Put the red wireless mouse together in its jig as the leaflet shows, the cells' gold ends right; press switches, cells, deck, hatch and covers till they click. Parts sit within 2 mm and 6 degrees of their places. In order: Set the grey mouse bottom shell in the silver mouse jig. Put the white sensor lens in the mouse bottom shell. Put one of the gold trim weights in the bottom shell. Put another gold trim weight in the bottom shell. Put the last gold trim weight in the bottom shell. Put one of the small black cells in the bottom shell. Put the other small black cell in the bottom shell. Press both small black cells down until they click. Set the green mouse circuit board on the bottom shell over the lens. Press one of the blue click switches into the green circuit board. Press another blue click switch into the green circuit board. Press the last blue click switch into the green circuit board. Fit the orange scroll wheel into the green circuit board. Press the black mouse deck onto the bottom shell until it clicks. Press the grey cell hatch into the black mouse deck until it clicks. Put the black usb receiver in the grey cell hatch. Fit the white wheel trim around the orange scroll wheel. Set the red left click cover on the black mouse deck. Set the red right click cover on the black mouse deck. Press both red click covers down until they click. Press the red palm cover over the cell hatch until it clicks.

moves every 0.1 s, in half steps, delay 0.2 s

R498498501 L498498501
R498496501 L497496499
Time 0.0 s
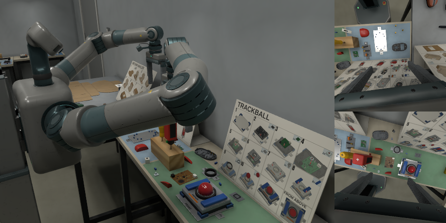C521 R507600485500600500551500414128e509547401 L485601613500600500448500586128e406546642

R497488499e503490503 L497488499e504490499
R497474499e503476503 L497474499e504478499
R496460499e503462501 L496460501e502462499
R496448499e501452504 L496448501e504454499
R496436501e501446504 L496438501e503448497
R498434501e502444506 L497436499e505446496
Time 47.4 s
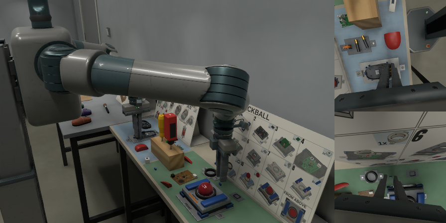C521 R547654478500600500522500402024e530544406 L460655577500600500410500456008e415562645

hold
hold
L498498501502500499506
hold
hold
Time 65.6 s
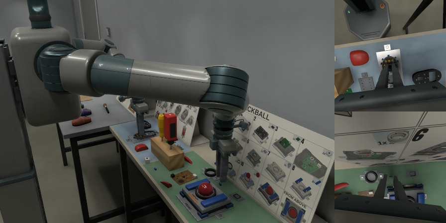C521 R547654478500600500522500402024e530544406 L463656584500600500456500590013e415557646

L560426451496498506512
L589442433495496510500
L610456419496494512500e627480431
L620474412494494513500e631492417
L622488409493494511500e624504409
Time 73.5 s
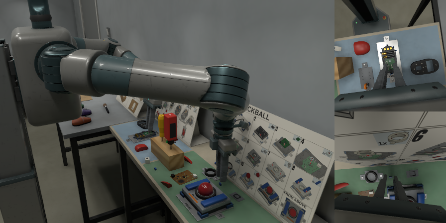C521 R547654478500600500522500402024e530544406 L473650589484598492457500590020e421555644

L459484389503498495500
L458494366504498492500
L466500351504498492500
L476504344504496492500e602534426
L492504342504496492500e616534405
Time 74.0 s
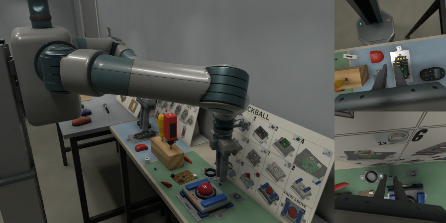C521 R547654478500600500522500402024e530544406 L467644569488599494456500590023e427553641

L505504343503496491500
L520502344503496491500
L532502346503496491500
L547502356503498491500
L557504365501498491500
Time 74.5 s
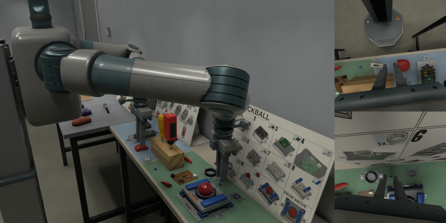C521 R547654478500600500522500402024e530544406 L469645532495600498453499588023e456562615

L559508384502498493500
L555516404500498494500
L538530435501498496500
L523540461
L510538484
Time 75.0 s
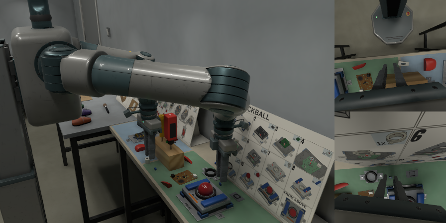C521 R547654478500600500522500402024e530544406 L480648509498600500451499587023e469566594

L503528495
L498516501
L498506501499500498500
hold
hold
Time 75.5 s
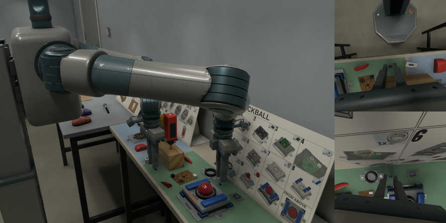C521 R547654478500600500522500402024e530544406 L482654506499600500451500587023e470571588

L497502503
L497508503499502498500
L497512503
L498514501
L498516501
L498516501
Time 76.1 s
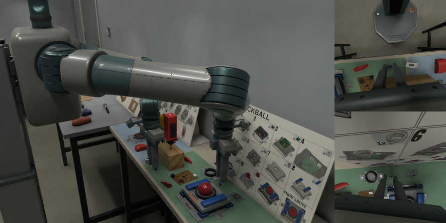C521 R547654478500600500522500402024e530544406 L482656506500600500452500588023e469572588

L496514501
L498510501
L498506501
L498502501500500500484
hold
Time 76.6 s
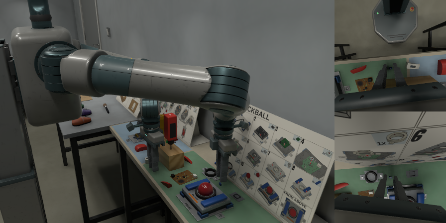C521 R547654478500600500522500402024e530544406 L482659506500600500452500588023e469574588

L498500501
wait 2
L498498501
L498496501
L498486501
L496472501
L492450507500494500500
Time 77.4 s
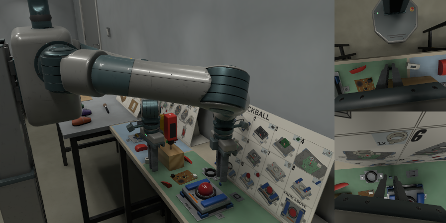C521 R547654478500600500522500402024e530544406 L482659506500600500452500588012e469574588

L485430518500486500500
L472420543500470500500
L459418568500456500500
L448426591501442502500
L445432602501436502500
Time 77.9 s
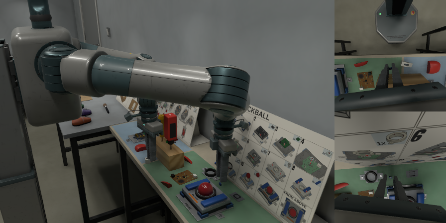C521 R547654478500600500522500402024e530544406 L478646512501600500440501580012e468567595

L450444609501432502500
L457456617501432502500e426472609
L469468624501432502500
L477480630501432502500
L489492632502432499500
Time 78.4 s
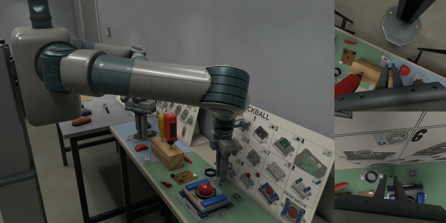C521 R547654478500600500522500402024e530544406 L469635532500600500411501546012e457562614

L498500633502432499500
L510506632502432499500
L521510628500434500500
L533516620500436500500
L539520613502440499500
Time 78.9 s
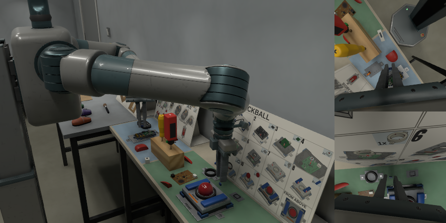C521 R547654478500600500522500402024e530544406 L469634560500600500400500497012e435559635

L541526598502450499500e452496526
L535534581502462499500e464504518
L524550553502476499500e479518507
L512566530502486499500e489534497
L504572511
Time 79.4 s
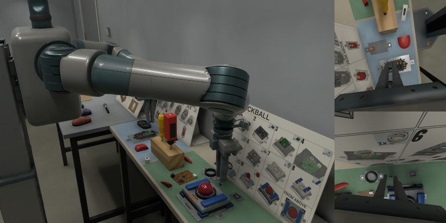C521 R547654478500600500522500402024e530544406 L477641583499600500409499459012e419560644

L501566502
L500548500
L497532499499500498500
L497516499
hold
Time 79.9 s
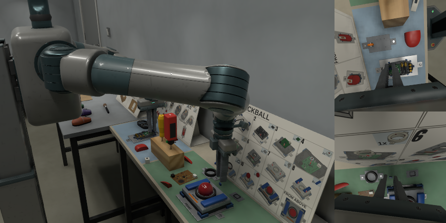C521 R547654478500600500522500402024e530544406 L478653585499600501410500456012e419567642

L498500501
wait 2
L499500503
L497502503
hold
L496502501
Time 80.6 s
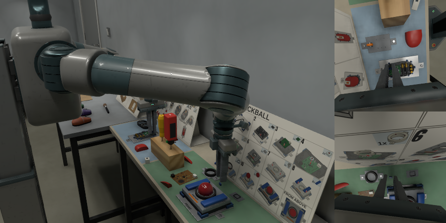C521 R547654478500600500522500402024e530544406 L478654585500600500410500456012e418567642

L498502501
L498502501
L498502501
hold
L497502499
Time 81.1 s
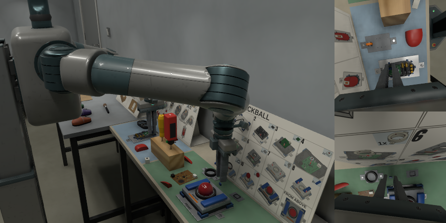C521 R547654478500600500522500402024e530544406 L477655585500600500410500456012e418568642

L499502498
L499502498
hold
hold
L498504501
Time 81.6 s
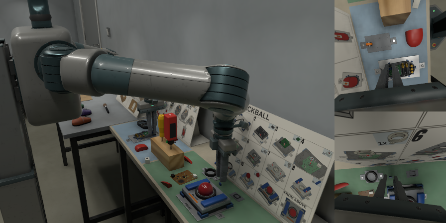C521 R547654478500600500522500402024e530544406 L477656585500600500410500456012e418568642

L498508501
L498512501
L498514501
hold
hold
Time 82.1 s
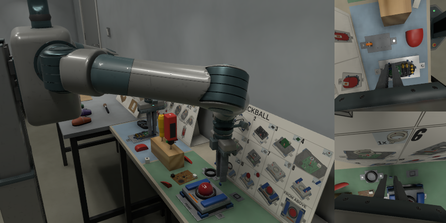C521 R547654478500600500522500402024e530544406 L478656585500600500410500456012e418568642

R502504499 L498506501
R503508497500502500500 L498500501
R503512497
R501514497500502500500 L497498499500500500510
R498516501 L497498499500500500506
